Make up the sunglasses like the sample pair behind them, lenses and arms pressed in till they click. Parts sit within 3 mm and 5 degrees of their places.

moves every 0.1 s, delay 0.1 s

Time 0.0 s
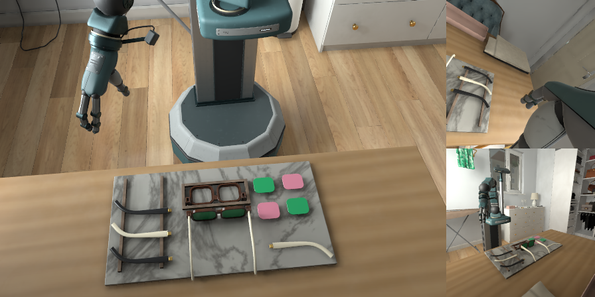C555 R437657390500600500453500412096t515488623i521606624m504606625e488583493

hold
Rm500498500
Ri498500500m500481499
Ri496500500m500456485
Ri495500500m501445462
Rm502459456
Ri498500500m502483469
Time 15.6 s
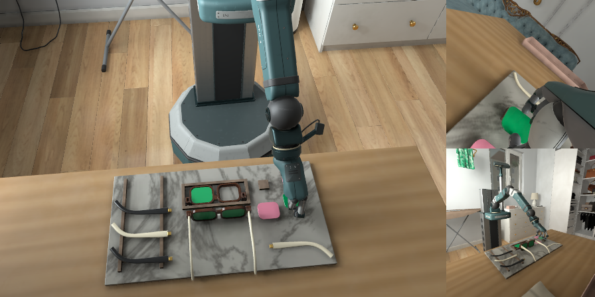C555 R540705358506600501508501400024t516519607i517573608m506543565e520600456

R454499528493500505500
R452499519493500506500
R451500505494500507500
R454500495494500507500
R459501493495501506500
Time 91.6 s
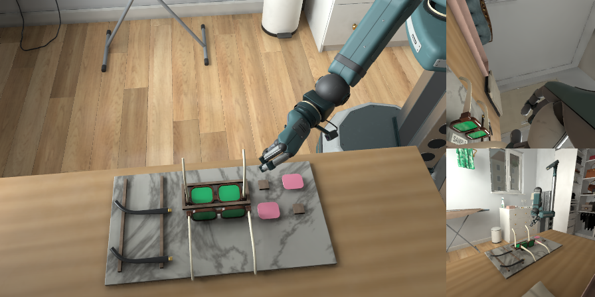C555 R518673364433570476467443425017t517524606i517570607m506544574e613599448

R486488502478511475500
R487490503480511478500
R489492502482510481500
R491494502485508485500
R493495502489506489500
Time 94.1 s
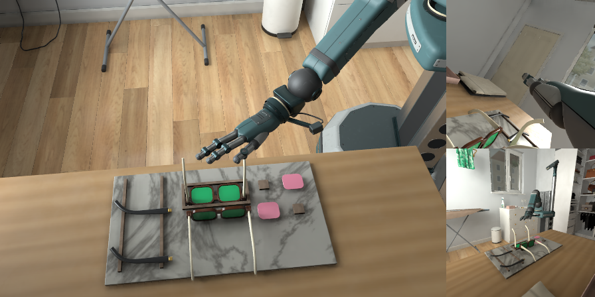C555 R506678363462580454425445465030t556604574i526643597m505653602e607607448

R491528497
R496521497
R499515497
R500510497
R501507498
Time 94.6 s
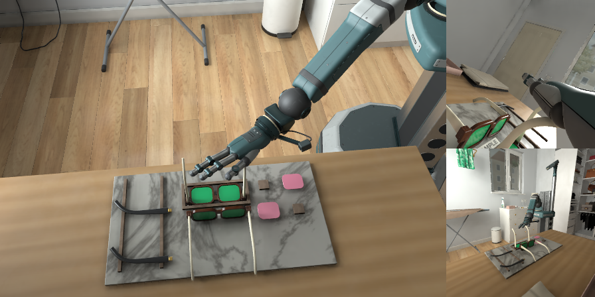C555 R503690361462580454425445465030t556604574i526643597m505653602e603621445

R501504496500499501500
R502500493
R502500492
R501501492500499500500
R501505495
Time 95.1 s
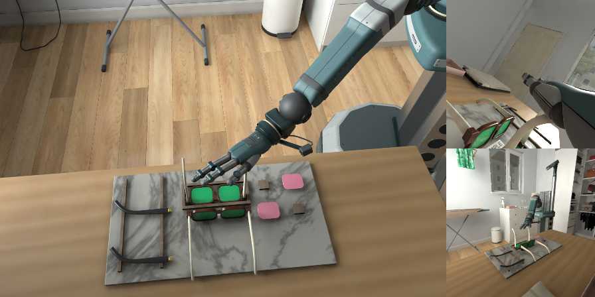C555 R503690359462580454425444464030t556604574i526643597m505653602e604623445

R500509497
R500512498
R500514497
R500514498499500500500
hold
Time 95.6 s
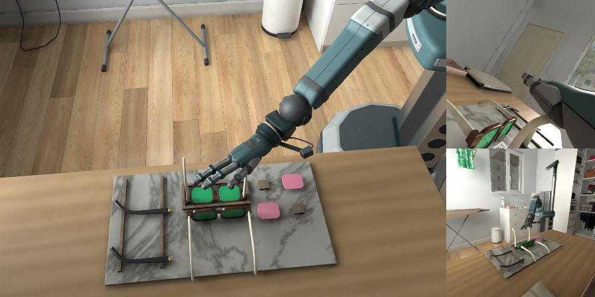C555 R504690357463581454426444463030t556604574i526643597m505653602e604625444

hold
R499514499
R499513499
R499509500
R498504502
R498498503
R497491506
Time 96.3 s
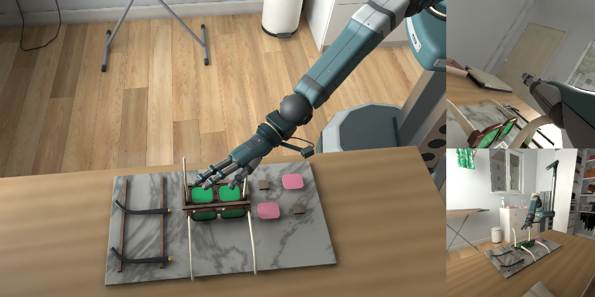C555 R504690357464581454425445463030t556604574i526643597m505653602e604624444

R500480510499501501500
R505470513
R516466516
R524467520
R529467522
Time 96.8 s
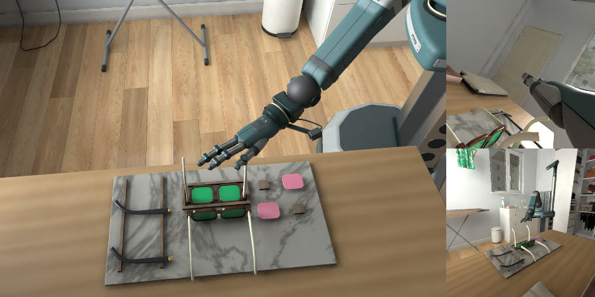C555 R508677363462580454425444464030t556604574i526643597m505653602e607610447

R530469521
R528472518
R524476516
R519481513
R514486509
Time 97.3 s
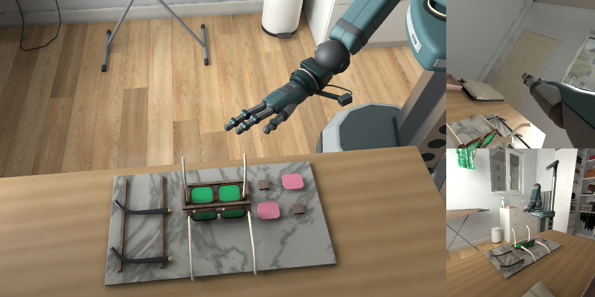C555 R523662374462580453426444464030t556604574i526643597m505653602e619586456

R508493505
R503498502500500500500
hold
hold
hold
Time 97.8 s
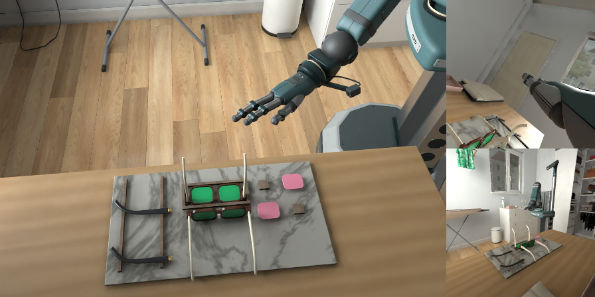C555 R525660375462580453426444464030t556604574i526643597m505653602e620583457

hold
hold
hold
hold
hold
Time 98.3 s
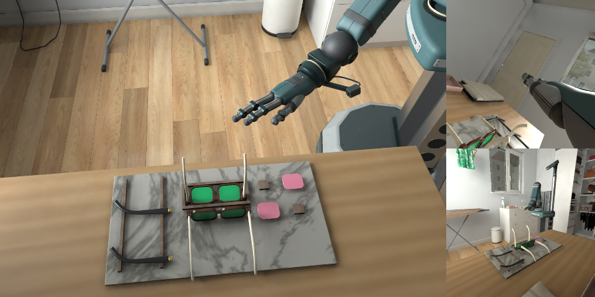C555 R525660375462580453426444464030t556604574i526643597m505653602e620583457

done
